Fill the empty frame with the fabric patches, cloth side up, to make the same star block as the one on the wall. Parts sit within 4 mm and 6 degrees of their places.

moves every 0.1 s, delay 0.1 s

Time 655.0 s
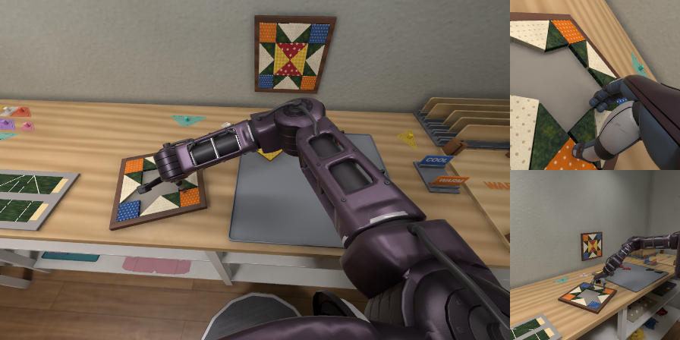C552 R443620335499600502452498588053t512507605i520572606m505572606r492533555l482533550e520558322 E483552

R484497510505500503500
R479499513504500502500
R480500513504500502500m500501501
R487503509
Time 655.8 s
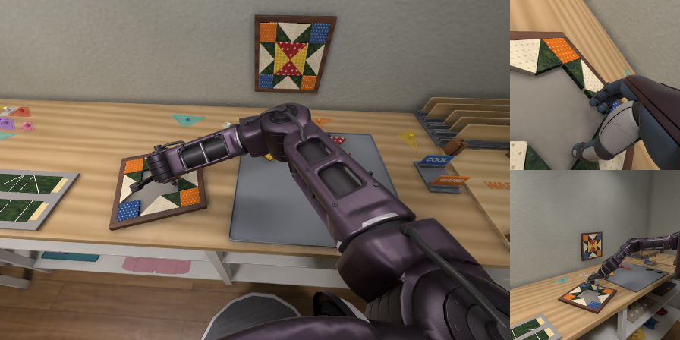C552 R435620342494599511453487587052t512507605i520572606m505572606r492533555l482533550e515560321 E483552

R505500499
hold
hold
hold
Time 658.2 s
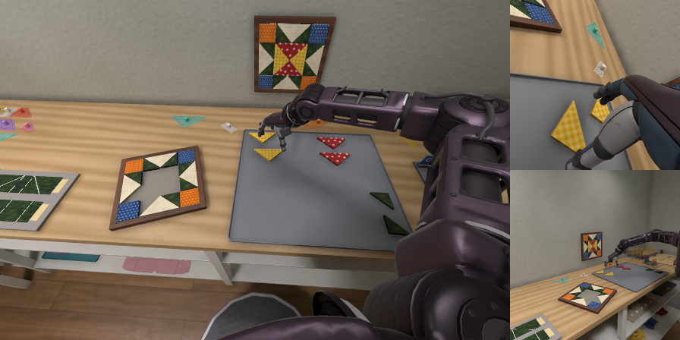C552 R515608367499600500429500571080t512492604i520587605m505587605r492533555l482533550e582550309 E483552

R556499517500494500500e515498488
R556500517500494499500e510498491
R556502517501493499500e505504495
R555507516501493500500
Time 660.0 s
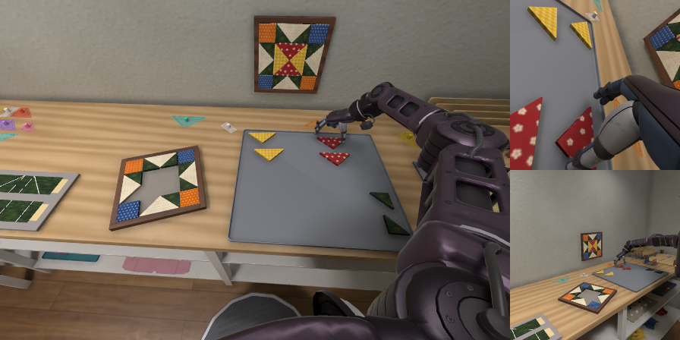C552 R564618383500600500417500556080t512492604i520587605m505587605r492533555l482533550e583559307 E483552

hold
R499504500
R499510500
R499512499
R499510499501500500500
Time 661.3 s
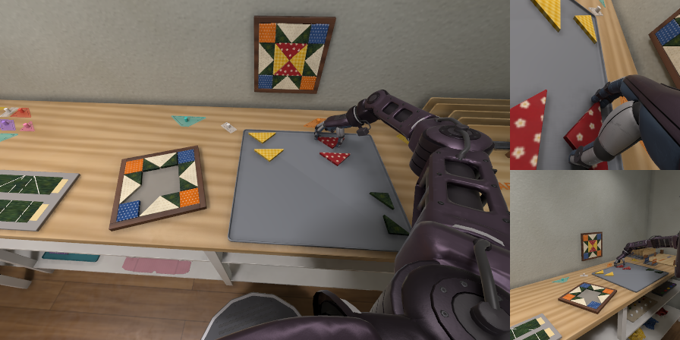C552 R564623383500600501417499556067t512500604i520579606m505580605r492533555l482533550e582562308 E483552

R500488498t500505500i500499500m500499500r500501498l501500498
R499480499t500504500
R499483499m500497500
R499492499i499498500m501496500r500500499l500500499
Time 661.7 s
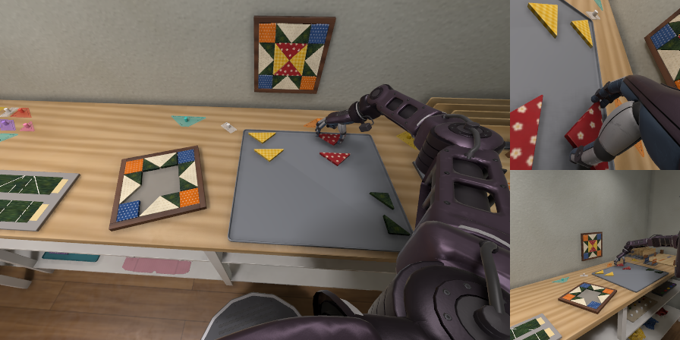C552 R564618383500600501417499556066t513501604i520579605m505581605r492534553l483533549e583560308 E483552

Rt500503500
hold
hold
R493488497500499500500
R485478495e507485497
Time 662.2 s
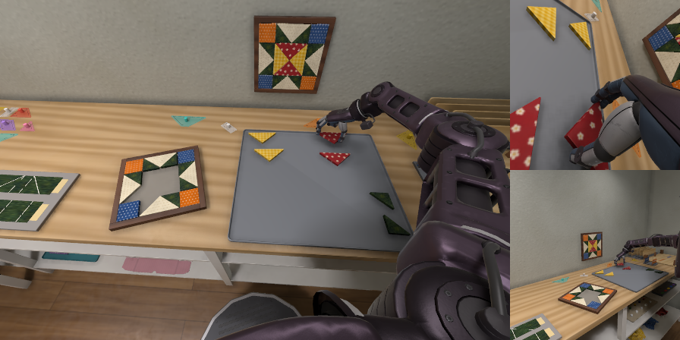C552 R564618383500600501417499556065t513501604i520578605m505579605r492534553l482533548e583559307 E483552

R473476492500498500500
R463481489500498500500
R455487487500497500500
R449491486500497500500
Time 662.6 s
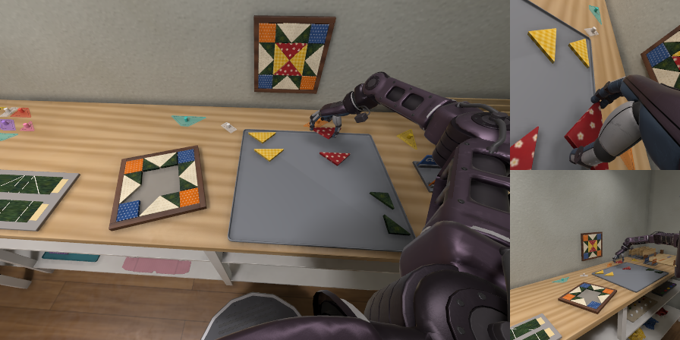C552 R554610381500600501416500554065t513501604i520578605m505579605r492534553l482533548e586553306 E483552

R445495485500496500500
R445498485500496501500e491494508
R445500485500497501500e487492512
R445499485500497500500e485493512
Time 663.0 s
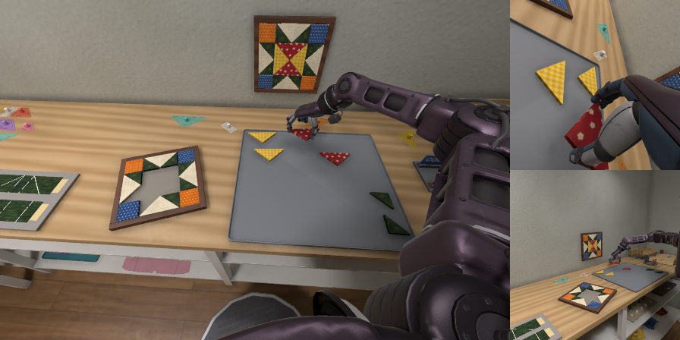C552 R534608375500600500413500550065t513501604i520578605m505579605r492534553l482533548e585551307 E483552

R445499485500497500500e481497514
R445499485500496500500e478495514
R445499485500496500500
R446499485500497500500
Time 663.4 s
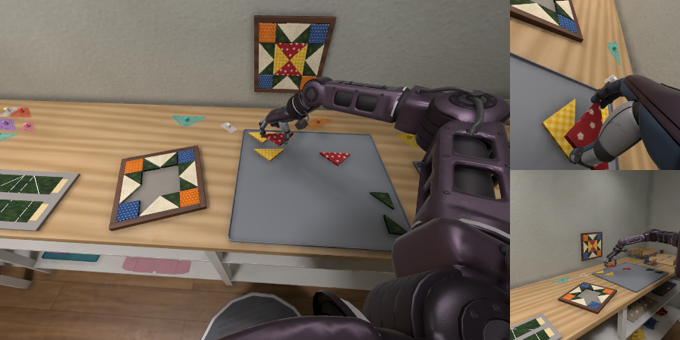C552 R511607369500600500411500546065t513501604i520578605m505579605r492534553l482533548e577548313 E483552

R446499485500497501500
R446499485500496501500
R446500485500496500500e463495514
R445500485500497500500e460495513
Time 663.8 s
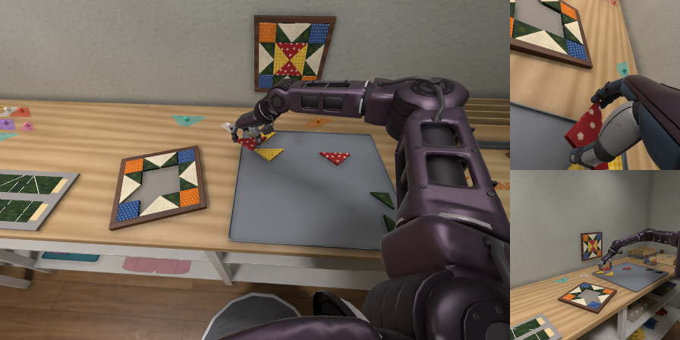C552 R490607363500600500409500541065t513501604i520578605m505579605r492534553l482533548e565547319 E483552

R445499485501497500500e458495511
R446499485501497500500e459497508
R446499485500496500500e457501506
R446499485500496501500e455502504
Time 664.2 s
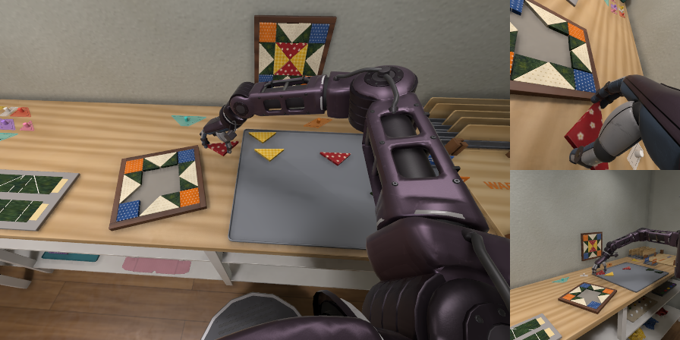C552 R468607358500600500407500537065t513501604i520578605m505579605r492534553l482533548e548545324 E483552

R446500485500497501500
R446499485501497500500
R445502485501497500500
R446506485500496500500
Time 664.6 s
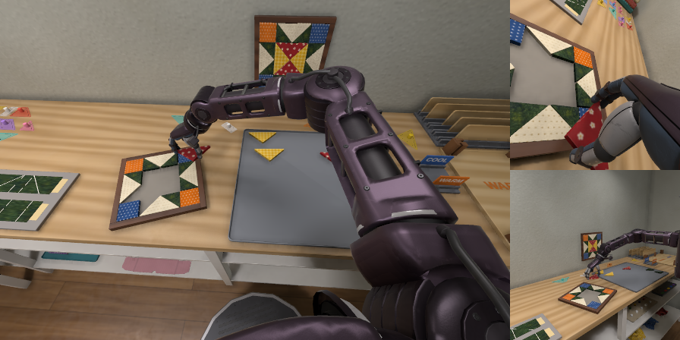C552 R446607352500600500405500533065t513501604i520578605m505579605r492534553l482533548e529546324 E483552

R451511486500497501500e453513489
R458514488500497501500
R469517491501498500500
R479518493
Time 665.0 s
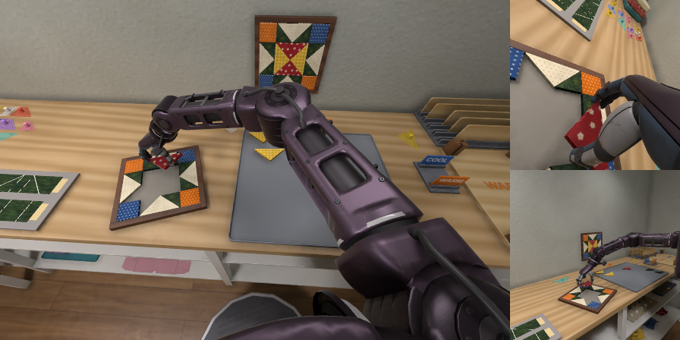C552 R426611347500600500404500528065t513501604i520578605m505579605r492534553l482533548e510552320 E483552

R490512497
R497505499
hold
hold
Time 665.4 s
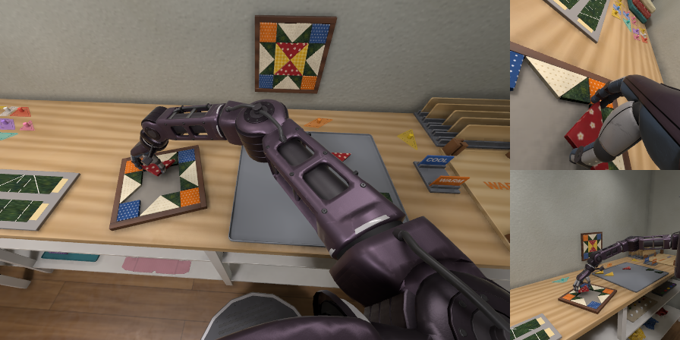C552 R421616345500600500404500527065t513501604i520578605m505579605r492534553l482533548e504556317 E483552

hold
R500499499
R500500499
R500505499e501508499
R500510499e501513498
R500510499e500512498
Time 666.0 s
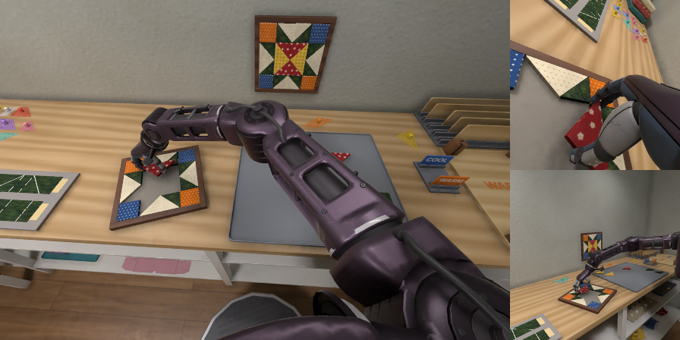C552 R421617345500600500404500527065t513501604i520578605m505579605r492534553l482533548e504558317 E483552

R500507499m501498500e501509498
Rt500501500m500499500e501506499
R500500499t500499500i500501500m500501500
Rt500497500i500504500m500503500
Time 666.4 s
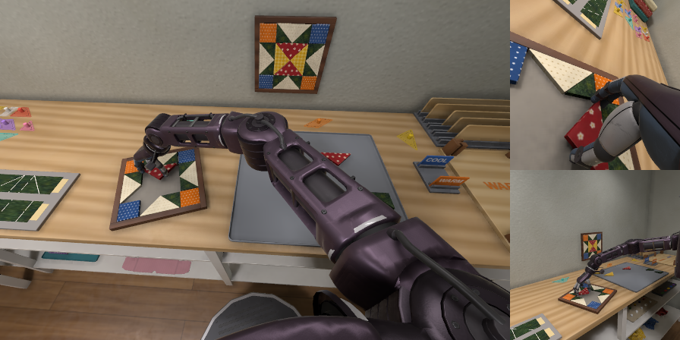C552 R421621345500600500404500527065t513501604i520578605m505580605r492534553l482533548e504562316 E483552

Rt500495500i500505500m500506500
R500499499t500494500i500506500m500506500r500500501l500500501
Rt500496500i500502500m500502500r500500502
Rt500499500m500499500
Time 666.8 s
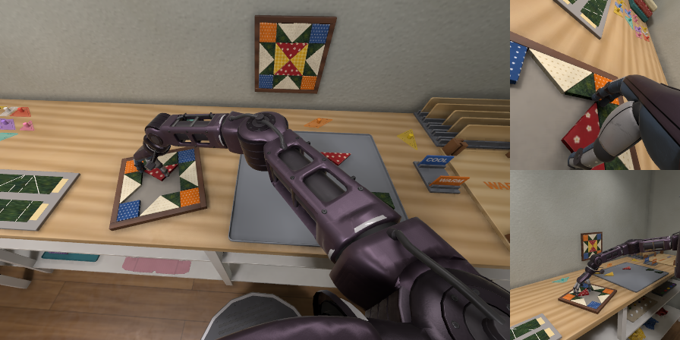C552 R421620345500600500404500527075t512496604i520583605m505585605r492534553l482533548e504562316 E483552

Ri499499500l500500501
Rr500500501l500500501
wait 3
R500500498
hold
hold
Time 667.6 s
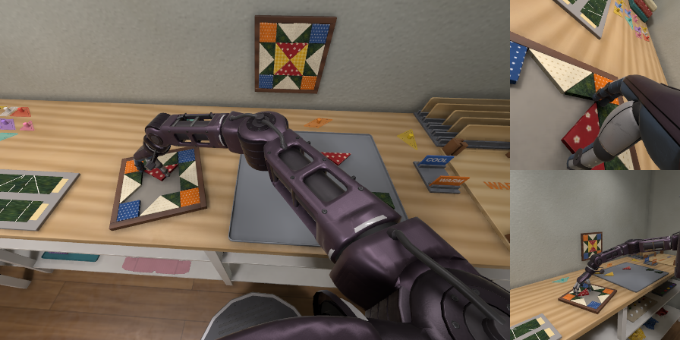C552 R421620345500600500404500527076t512495604i520583605m505584605r492534555l482533550e504562316 E483552

hold
R500493499t500497500i500503500m500503500e501501501
R501486500e504500502
R506479503i500503500e509494505
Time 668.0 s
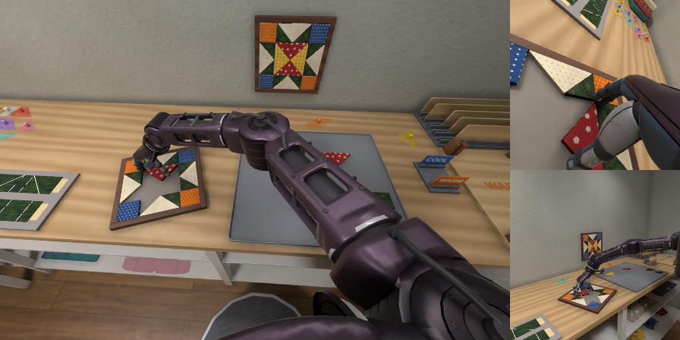C552 R421619345500600500404500527079t512493604i520586605m505585605r492534555l482533550e504562317 E483552

R513476506500501500500
R523477511500502500500
R532482516500503500500
R541487522500503500500
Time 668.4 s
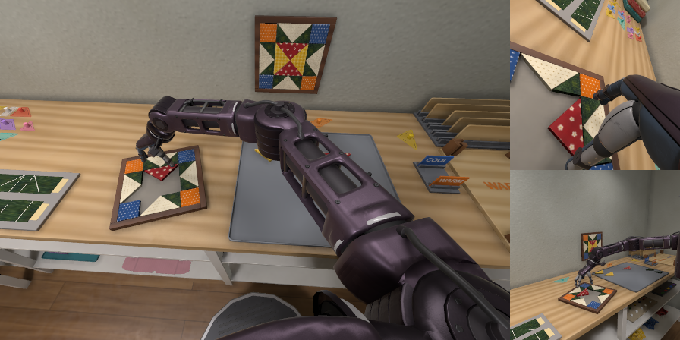C552 R427610349500600500404500529080t512492604i520585606m505587605r492534555l482533550e511558320 E483552

R547492525500504500500
R549496526500504500500
R548499525500504500500e537498505
R548500525500504500500e535499503
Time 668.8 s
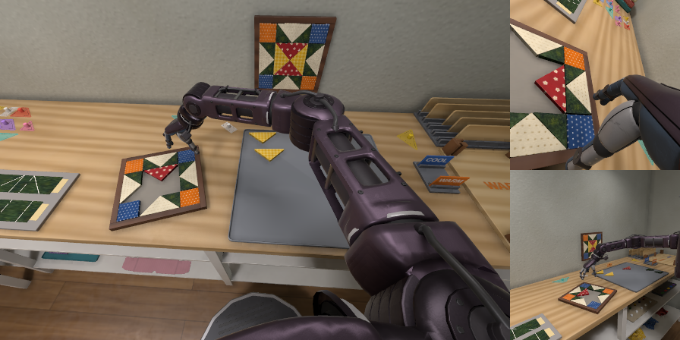C552 R446607359499600501406499534080t512492604i520585606m505587605r492534555l482533550e526557324 E483552

R548499525500504499500e533498501
R548500525500505499500
R549500526500505500500
R549499526500504500500
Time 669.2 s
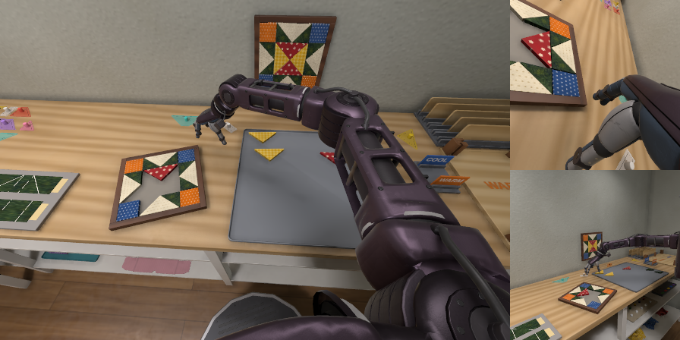C552 R466607370500600501408500540080t512492604i520585606m505587605r492534555l482533550e541556324 E483552

R549500526500504500500
R548503526500504499500
R547507525500504500500
R543512523500504500500e510506497
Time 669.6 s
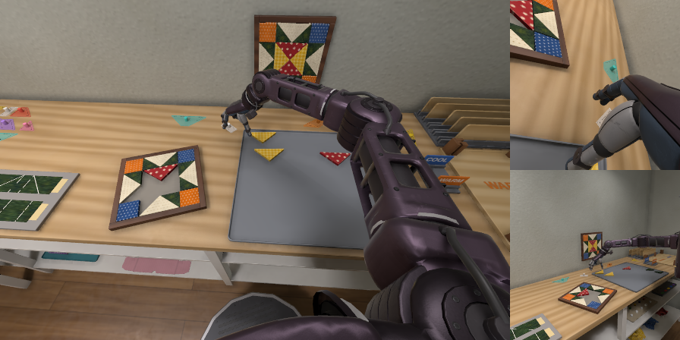C552 R486608381500600500411500545080t512492604i520585606m505587605r492534555l482533550e550558323 E483552

R538515520500504500500
R528519514
R518520509500502499500
R508513504
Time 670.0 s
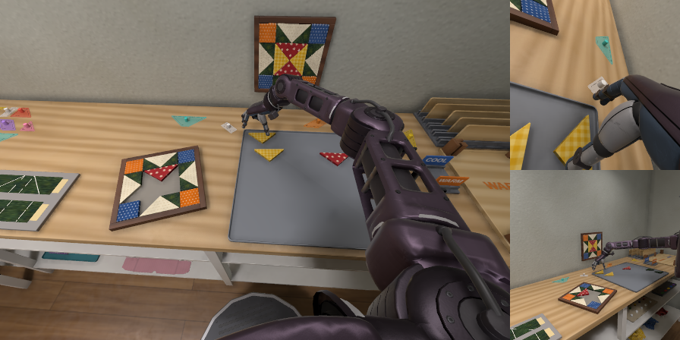C552 R500616389499600500413499549080t512492604i520585606m505587605r492534555l482533550e553562322 E483552

hold
R499500498501500500500
hold
hold
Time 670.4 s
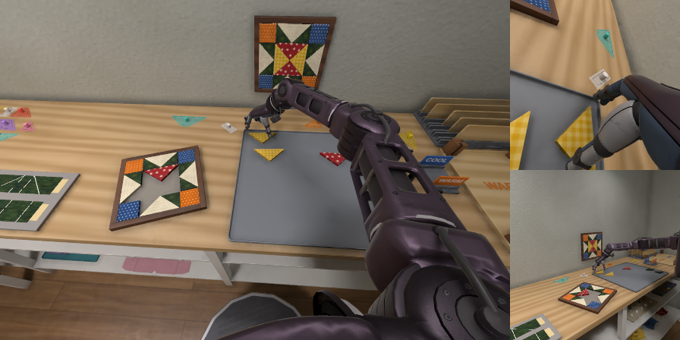C552 R502618390500600500413500550080t512492604i520585606m505587605r492534555l482533550e552564321 E483552

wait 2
R499498499
hold
R498498499
hold
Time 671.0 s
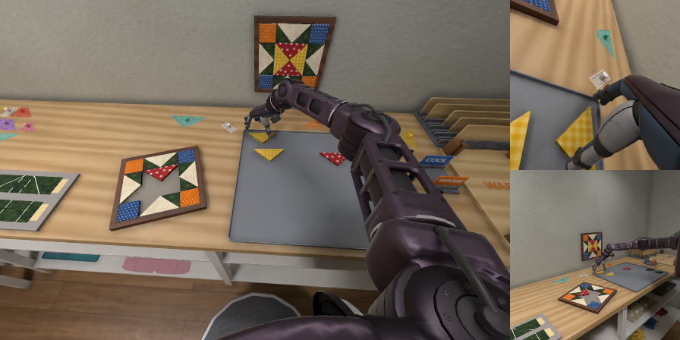C552 R501618390500600500413500550080t512492604i520585606m505587605r492534555l482533550e552564321 E483552

R499499499
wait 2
R499505499
R499510498
R499511498
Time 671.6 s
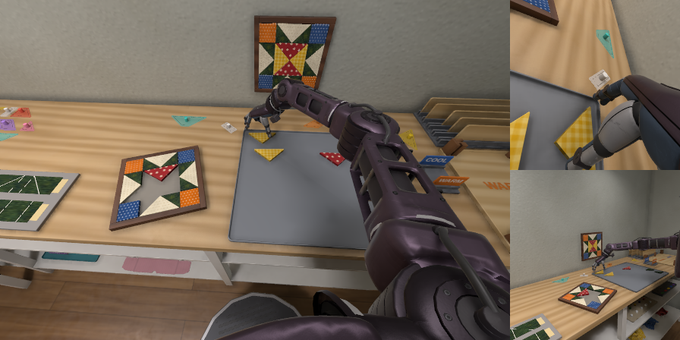C552 R501618390500600500413500550080t512492604i520585606m505587605r492534555l482533550e552564321 E483552

R500509499
R500507499
Rt500506501i500497500m500495500
R499501499i500491500
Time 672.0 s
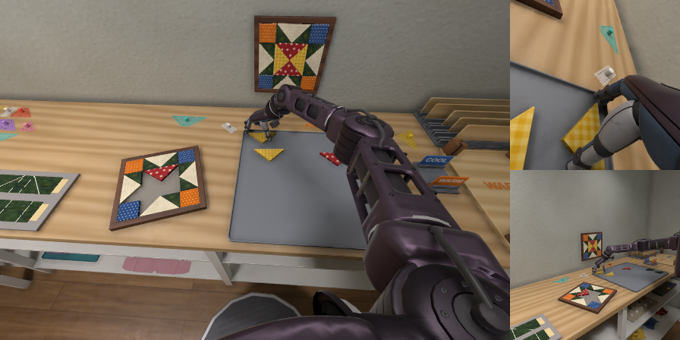C552 R501623390500600500413500550080t512492604i520585606m505587605r492534555l482533550e551567321 E483552

Rt500506500m500495500
Rt500503500m500495500
Rt500503500i500501499m500495500
Rt500501500m500499500
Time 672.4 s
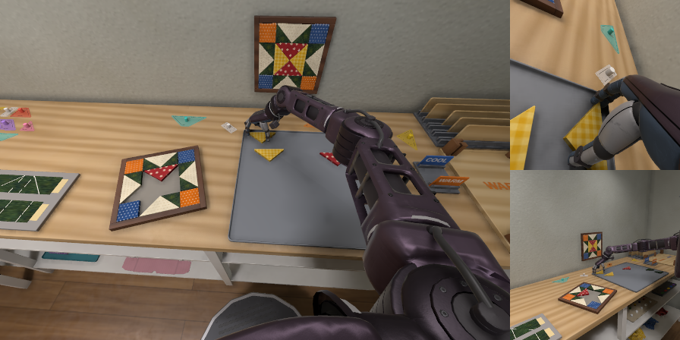C552 R501623390500600500413500550068t512498605i520576606m505582605r492534555l482533550e551567321 E483552

R500498499t500503500r499500499l500500499
R500488499i500499500m501500500r499500498
R500479498m501498500l500500498
R500482498i500498500
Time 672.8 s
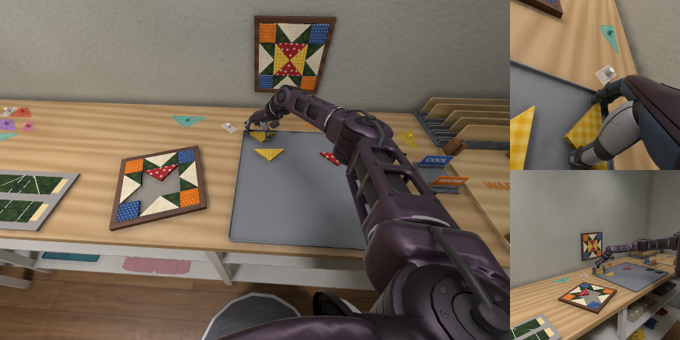C552 R501622390500600500413500550067t513500605i520578606m505581605r491534554l482533549e551566321 E483552

Rt500502500i500498500m500497500r500500499
Rt500503500
hold
Rt500504501i499498500
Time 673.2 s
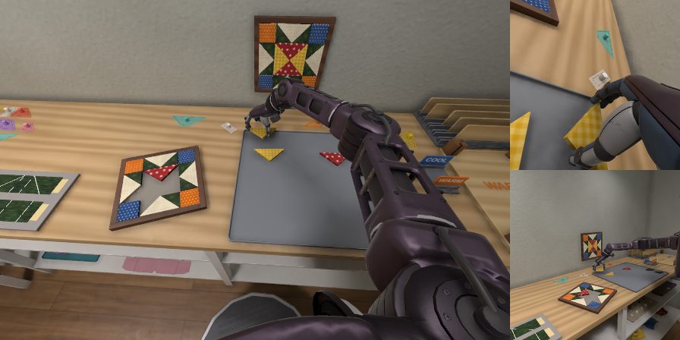C552 R501618389500600500413500550066t512500604i520576605m505580605r491534553l482533548e553564321 E483552

R496494496500501500500
R492484492500503500500
R485479484500507499500e515481499
R477480474500511500500
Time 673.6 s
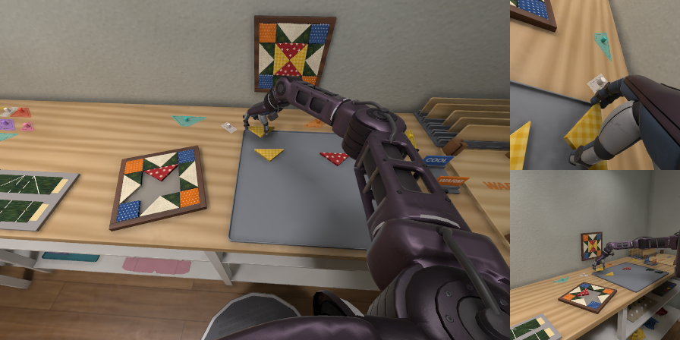C552 R499614388500600500415500553065t512500605i520576605m505580605r491534553l482533548e554563321 E483552

R469485466500514500500
R463490460500517500500
R459494457500519500500
R458497455499519501500
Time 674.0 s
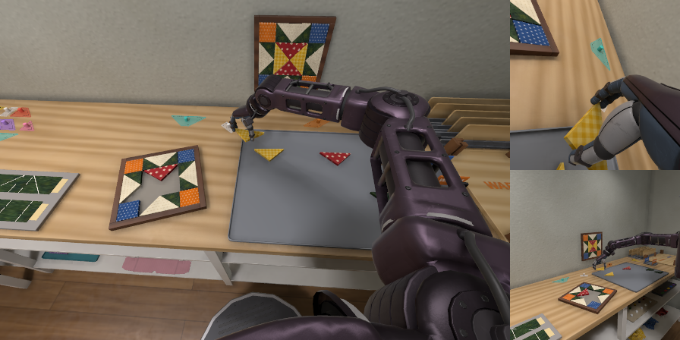C552 R487608374501600501428500569065t512500605i520576605m505580605r491534553l482533548e559554321 E483552

R458499456499519501500
R458500456499520501500
R459499456500520500500
R458499455500520500500e455496505
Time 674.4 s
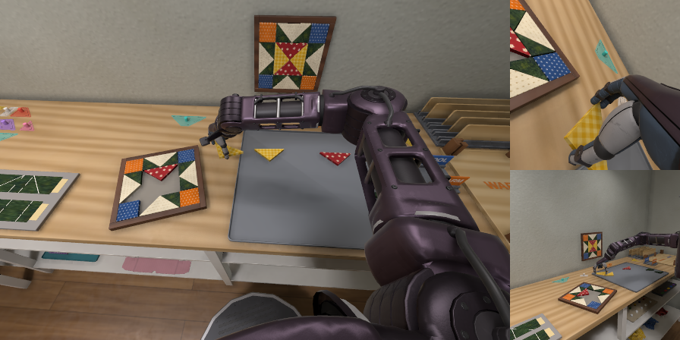C552 R470608356500600500448500586065t512500605i520576605m505580605r491534553l482533548e550553323 E483552

R458500455500519500500e445484503
R458500455500519500500
R461502458500519500500
R465503463500517500500
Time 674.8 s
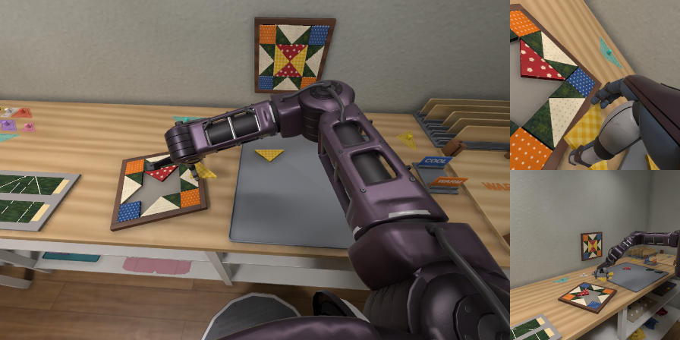C552 R454609338500600500473500596065t512500605i520576605m505580605r491534553l482533548e530551324 E483552

R472504470500514500500e446470485
R480504478500510500500e461478486
R489503487500506500500e479489491
R495501494
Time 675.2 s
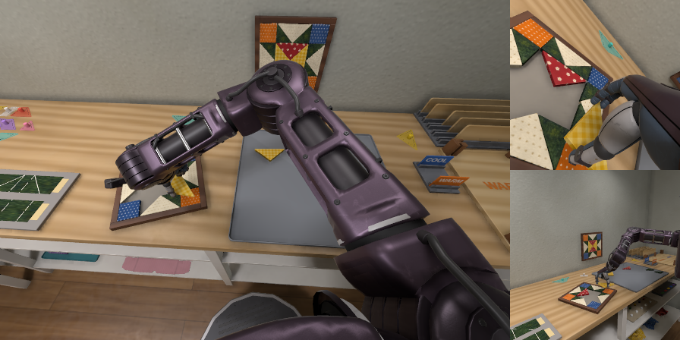C552 R444610328500600500490500600065t512500605i520576605m505580605r491534553l482533548e509542319 E483552

R499500498
hold
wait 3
R500500500
hold
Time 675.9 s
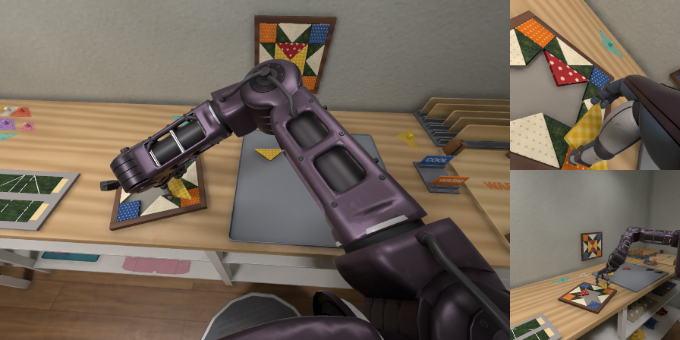C552 R443611327501600500491500600065t512500605i520576605m505580605r491534553l482533548e507541318 E483552

R500500499
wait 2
R500500499
B500501499
B503509490
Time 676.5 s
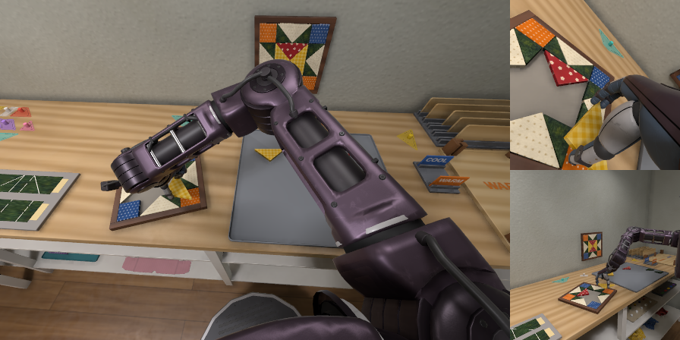C552 R443611327500600500491500600065t512500605i520576605m505580605r491534553l482533548e507541318 E483552

B507524474
R497500499500500500500 B512537459
B515544452
B514543453
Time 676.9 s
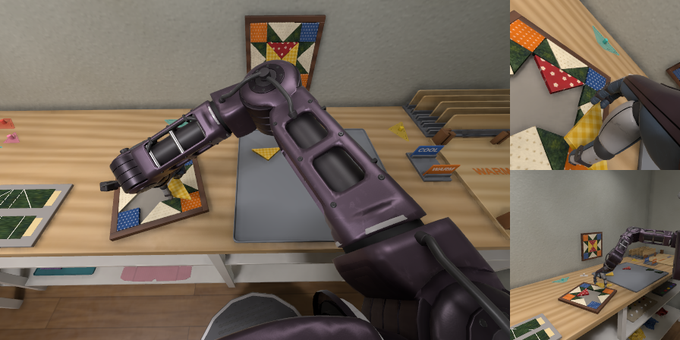C552 R442611327500600500491500600065t512500605i520576605m505580605r491534553l482533548e507542319 E483552

B511535461
B506519477
B503510489
B502515485
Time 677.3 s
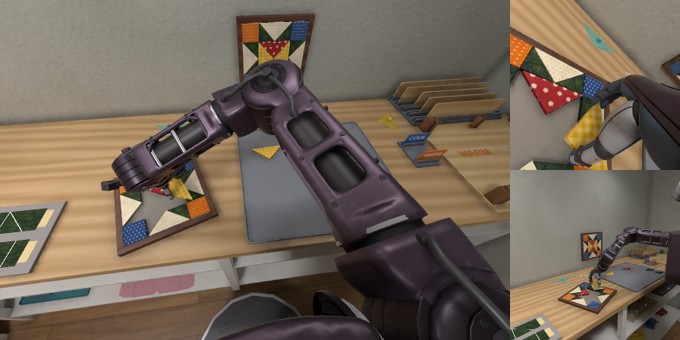C552 R444611327501600500491500600065t512500605i520576605m505580605r491534553l482533548e509541319 E483552

B503530470
B505544458
B506549454
B505544458
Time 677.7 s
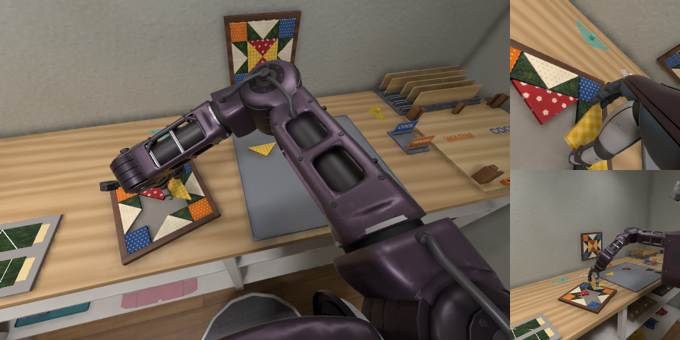C552 R442611327500600500491500600065t512500605i520576605m505580605r491534553l482533548e507542319 E483552

B503532468
B502515484
hold
hold
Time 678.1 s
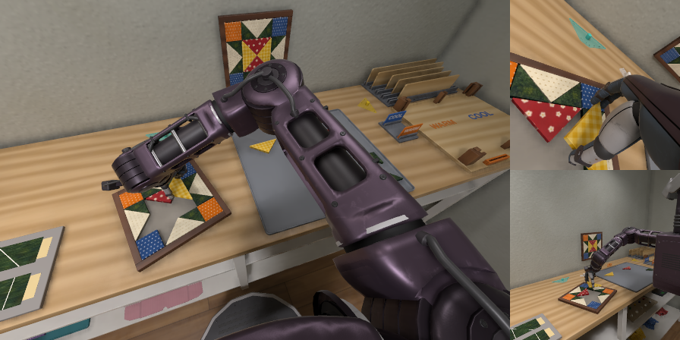C552 R444611327500600500491500600065t512500605i520576605m505580605r491534553l482533548e508541319 E483552

hold
R498500498
hold
hold
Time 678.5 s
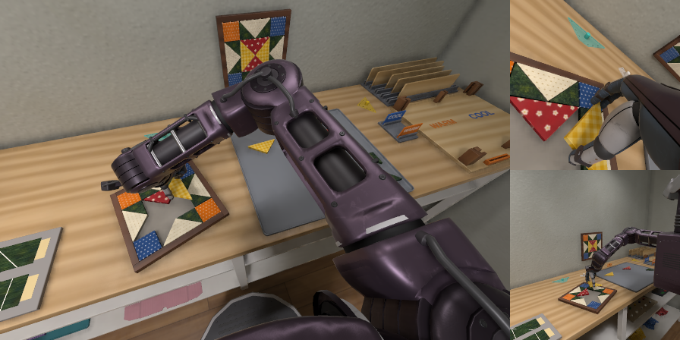C552 R443611327500600500491500600065t512500605i520576605m505580605r491534553l482533548e507541318 E483552

hold
R499505498
R497511496
R496514496
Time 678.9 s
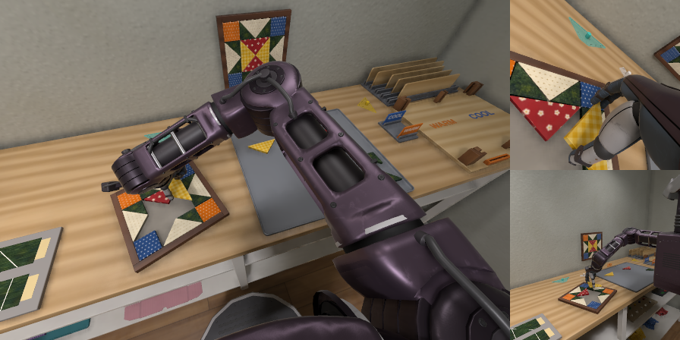C552 R443612327500600500491500600065t512500605i520576605m505580605r491534553l482533548e506542318 E483552

R498513497
R499508499
hold
R500500499
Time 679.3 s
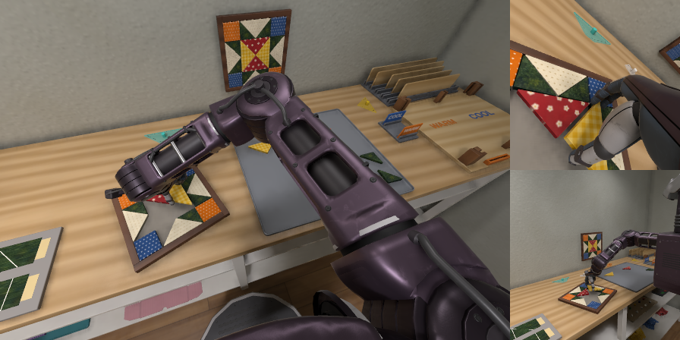C552 R442617326500600500491500600065t512500605i520576605m505580605r491534553l482533548e505546318 E483552

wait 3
R499505499500499500500
R499510499
R500510499
R500507499t500502500i500499500m501498500
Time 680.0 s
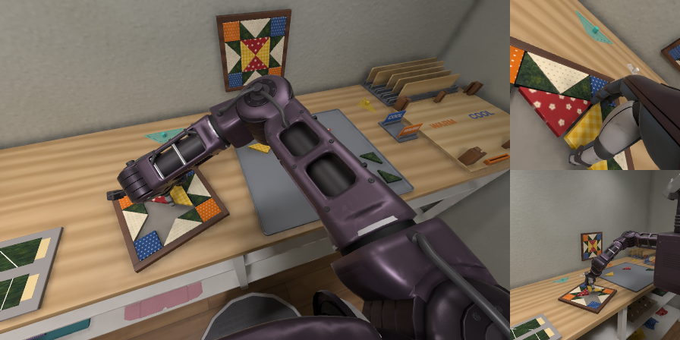C552 R442619326500600500491500600065t512500605i520576605m505580605r491534553l482533548e505547318 E483552

Rt500501500m500499500
Rt500499500i500501500m500501500
Rt500497500i500504500m500504500
Rt500497500
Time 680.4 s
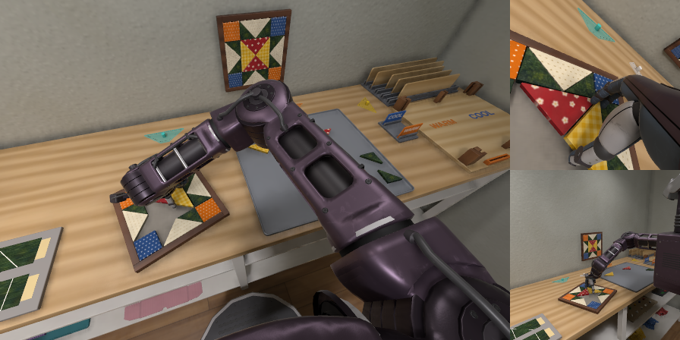C552 R442621326500600500490500600066t512499605i520576605m505580605r491534553l482533548e505549318 E483552

Rt500498500
Ri500504500r500500501l500500501
Rt500499500i500504500r500500502
hold
Rr500500502l501500501
R500497499502500501500l501500501
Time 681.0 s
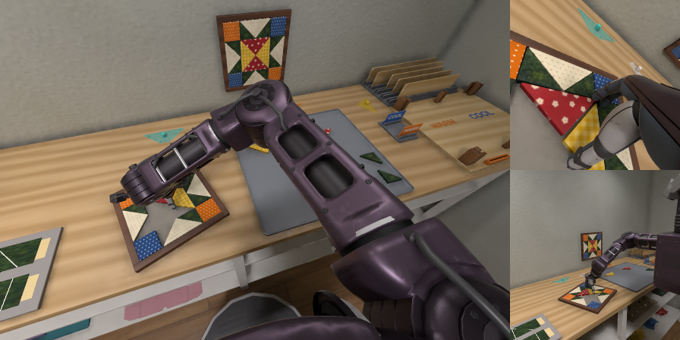C552 R442621326500600500490500600075t512496605i520583605m505584605r491534554l482533549e505549318 E483552

R500494499505500501500
R504493498506500501500l500500501e498492499
R512496496507500500500e499487499
R514501496505500500500e499488499
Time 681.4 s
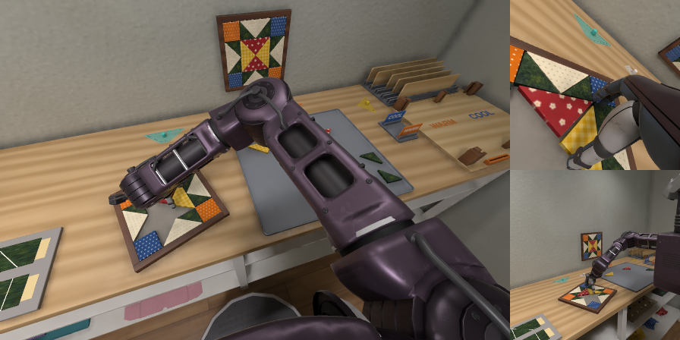C552 R442619326499600505491495599075t512495605i520583605m505584605r491534555l482533550e504547318 E483552

R508505497503500500500e501496500
R501506500e499506500
R498504504e501509501
R498501505
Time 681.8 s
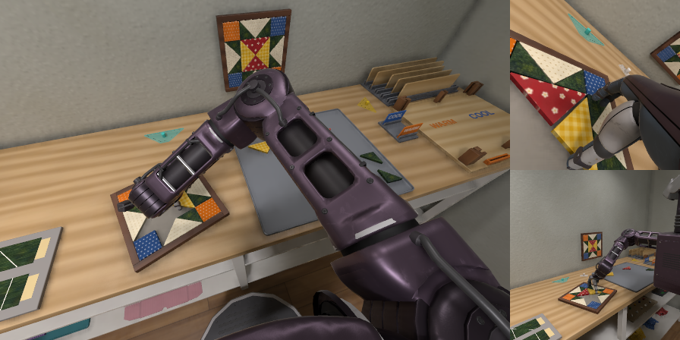C552 R446620326499599510490490599075t512495605i520583605m505584605r491534556l482533550e504545318 E483552

hold
R500499500
hold
hold
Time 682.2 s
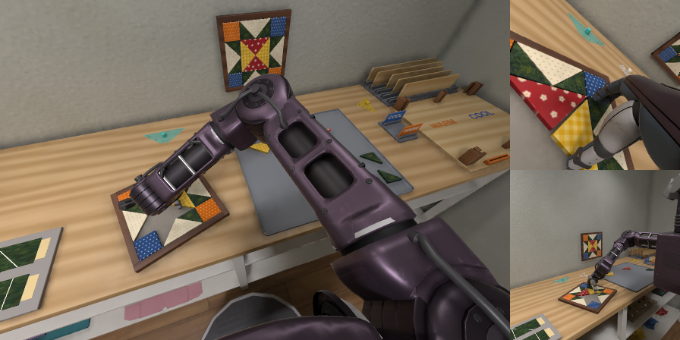C552 R446621327499600510491490599076t512495604i520583605m505584605r491534556l482533550e505546318 E483552

hold
R500496497
R501493495e499491499
R501497495
